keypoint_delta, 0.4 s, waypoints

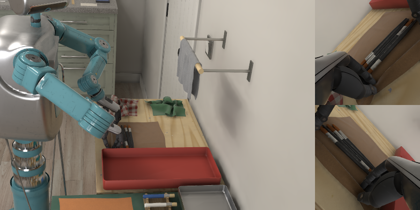R -115 1004 1529, 0 100 0, 97 0 24, 8, tips 14 34 125, 21 58 126, 4 57 125. L -135 1004 1711, 0 100 -1, -100 0 -7, 0, tips 15 -38 125, 22 -53 126, 4 -55 125. Base. Camera 1019, 3 46 89, 100 -8 0

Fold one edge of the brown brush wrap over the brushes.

R502502500508500502493500499t501510500i500491500m500491500 L503502500503500502495500501t501497499i500503500m500508500
